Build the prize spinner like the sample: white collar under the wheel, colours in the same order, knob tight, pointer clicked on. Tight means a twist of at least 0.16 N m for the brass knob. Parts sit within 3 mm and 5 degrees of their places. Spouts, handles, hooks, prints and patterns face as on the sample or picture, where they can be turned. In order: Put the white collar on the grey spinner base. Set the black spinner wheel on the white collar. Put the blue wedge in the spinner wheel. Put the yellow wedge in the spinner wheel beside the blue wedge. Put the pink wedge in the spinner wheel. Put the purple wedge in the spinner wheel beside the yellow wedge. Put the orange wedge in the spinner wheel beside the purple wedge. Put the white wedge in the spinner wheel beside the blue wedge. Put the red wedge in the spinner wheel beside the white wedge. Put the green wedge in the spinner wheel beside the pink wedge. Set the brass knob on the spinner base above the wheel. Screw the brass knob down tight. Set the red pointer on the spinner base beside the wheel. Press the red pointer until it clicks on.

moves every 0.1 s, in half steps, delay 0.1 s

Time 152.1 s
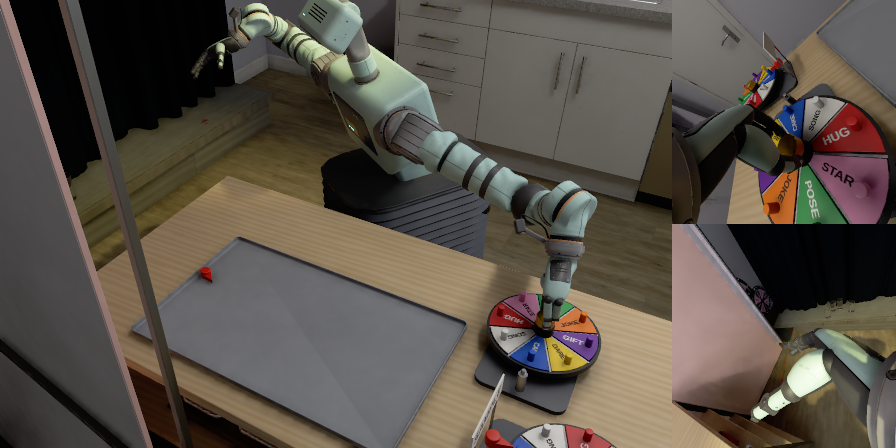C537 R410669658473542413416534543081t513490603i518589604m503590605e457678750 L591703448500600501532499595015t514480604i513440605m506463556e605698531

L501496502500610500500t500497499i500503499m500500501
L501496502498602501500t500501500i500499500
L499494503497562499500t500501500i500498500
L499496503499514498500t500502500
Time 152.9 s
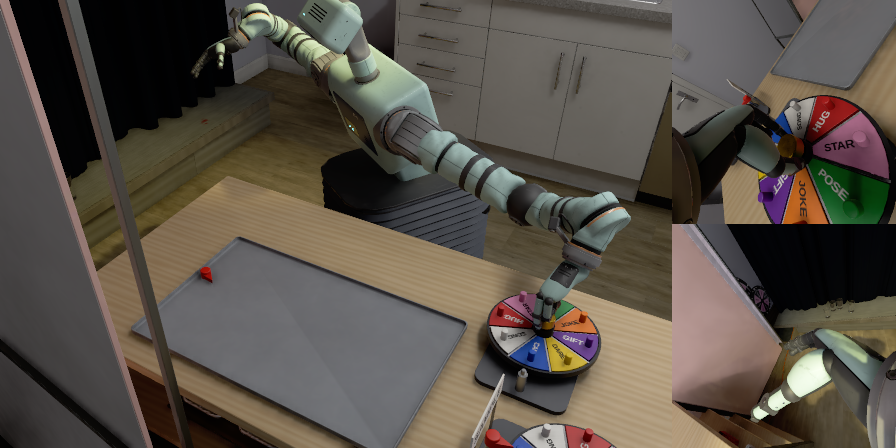C537 R410669658473542413416534543081t513490603i518589604m503590605e457677750 L591703448500600501563499578021t514484604i513437605m506463556e601694525

L499496503497392499500
L501498502500392500500m500500504e521482520
L501498502501392502500i500499500
L500496500498392501500t499497500i500502500m499500503
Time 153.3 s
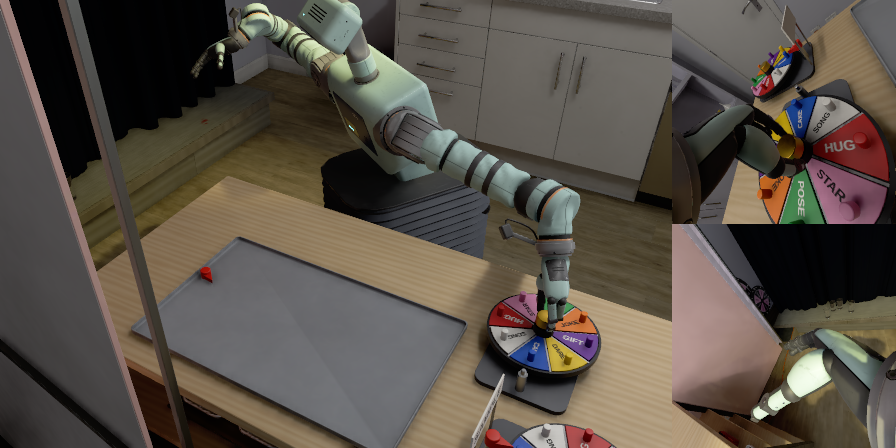C537 R410669658473542413416534543081t513490603i518589604m503590605e457677750 L591703449500600501475499597023t513485604i513436605m506464560e608693532

L501496502498392501500t500495500i500504500
L501496502500398500500t500495500e476424465
L500496500499436498500t500496500i500504500m500500501
L500496500499478498500t499500500i500501500
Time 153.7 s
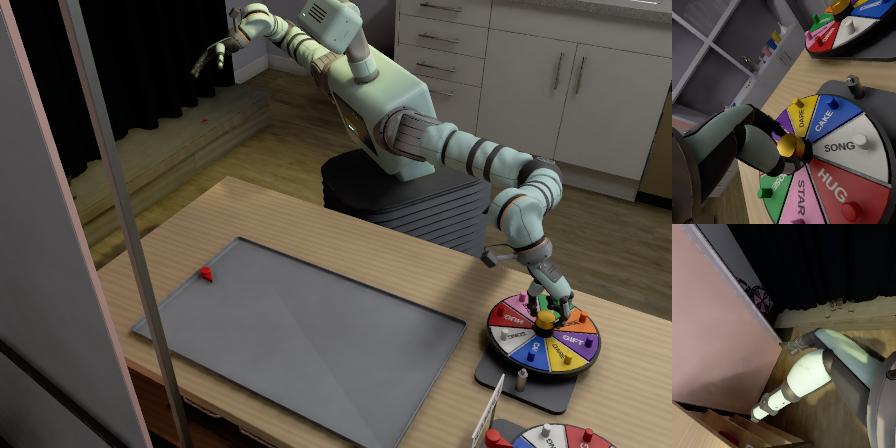C537 R409669658473542413416534543081t513490603i518589604m503590605e457678750 L591703448501600501420500560018t513482605i513438605m505464562e605679527

L502496503498496501500t500495499i500505499m500500499
L502496503499506503500t501490498i501509498m500500497
L501496502501546502500t501494499i500505499
L501496502501588502500t501494499i501505499m500500497
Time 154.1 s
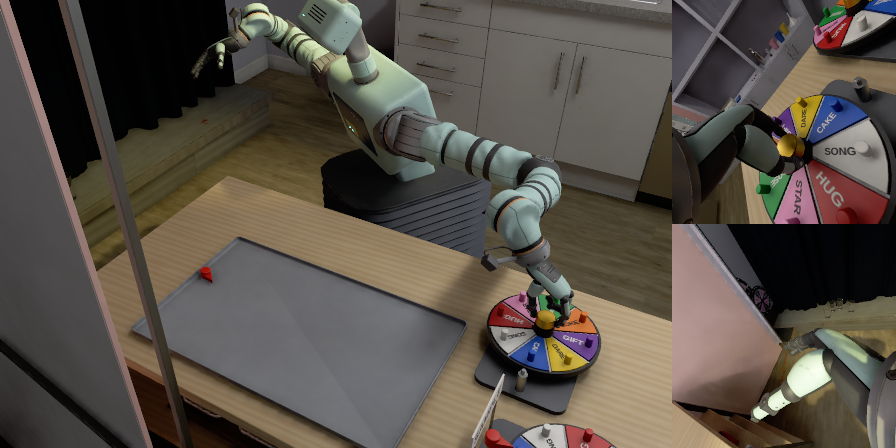C537 R410669658473542413416534543081t513490603i518589604m503590605e457678750 L591703448500600501428499570017t513481604i513439605m505464560e606682529

L501496502498606501500i501506499m500500497
L501496502498608501500t500492499i501508499
L501496502500608500500t500491498i501509499m500500497e489548498
L501496502500610500500t500490498i501510498
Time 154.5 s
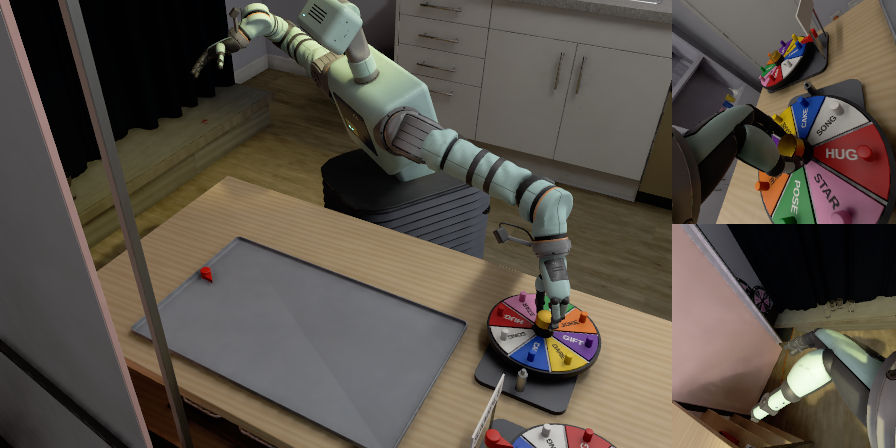C537 R410669658473542413416534543081t513490603i518589604m503590605e457678750 L591703448500600501501499600017t513481605i513439605m505464557e607696532

L499496503498610501500t500488497i502512498m500500497
L499496503497610499500t500491498i501509498e471484457
L501496502499610498500t500497500i500503500m500500501
L499496503499602498500t501501500i500499500
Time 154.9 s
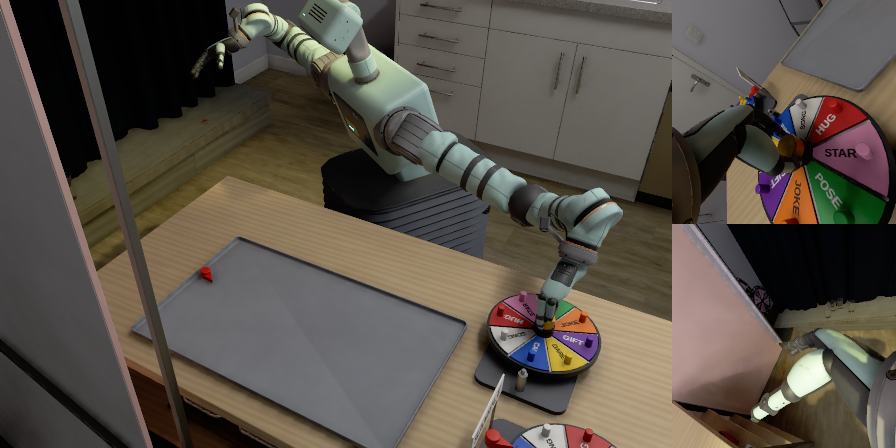C537 R410669658473542413416534543081t513490603i518589604m503590605e457678750 L591703448500600501567500574017t513481604i513439605m505464554e603696527

L499494503499562498500t500501500i500498500
L501494502499522498500t500502500i500497500
Lt500502500i500497500
hold
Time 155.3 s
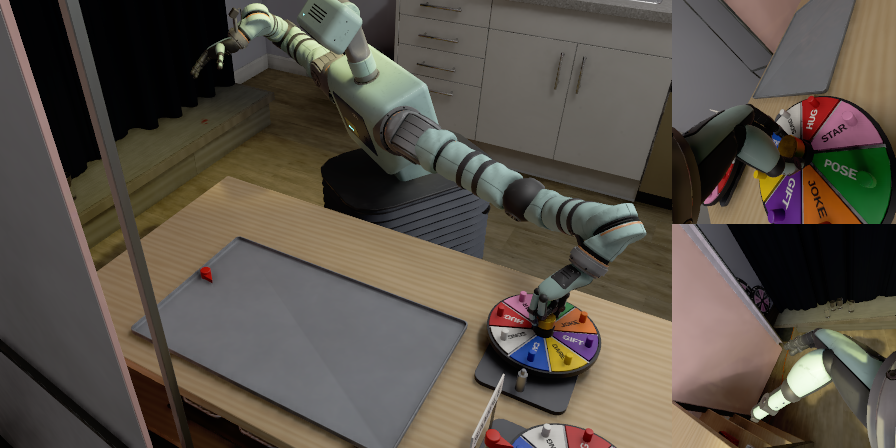C537 R410669658473542413416534543081t513490603i518589604m503590605e457678750 L591703448500600500591500543021t513484605i512436605m505464556e597687520

L501498502500490500500t500502500
L501498502502452499500m500500503e522538526
L502498503502414499500m500500504
Re498500501 L502498503500396500500t499501500m500500505e538550552
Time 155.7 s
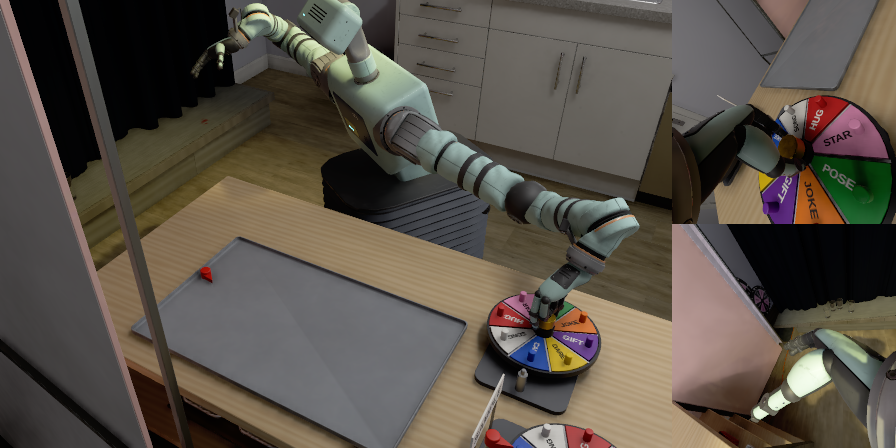C537 R410669658473542413416534543081t513490603i518589604m503590605e457678750 L591703448501600501571499571023t513485605i512435605m505464559e601694525

L501496504498392501500
L499496503498392501500e529504536
L499498503500392500500
L500496500500392500500m500500501e511456502
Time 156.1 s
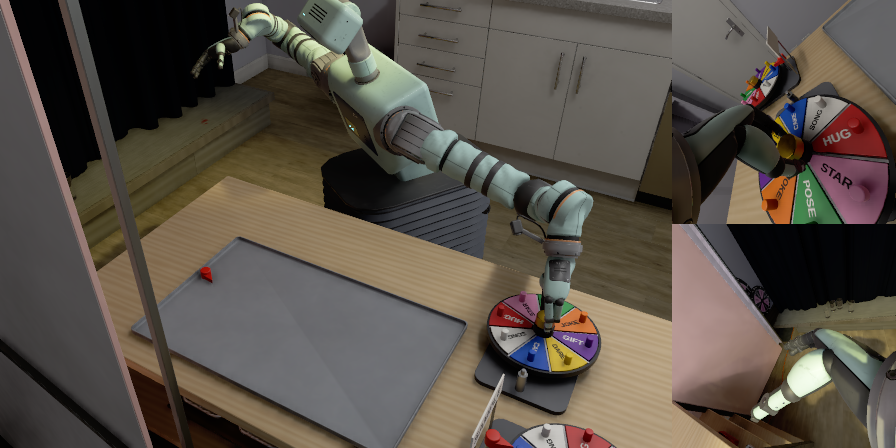C537 R410669658473542413416534543081t513490603i518589604m503590605e457678750 L591703449501600501496499600024t513486605i512435605m505464562e608695533

L500496500498392501500t500497500i500503500
L501498502498390501500t500494500i500505500
L501498502500398500500
L501494502499436498500t500495500i500505500
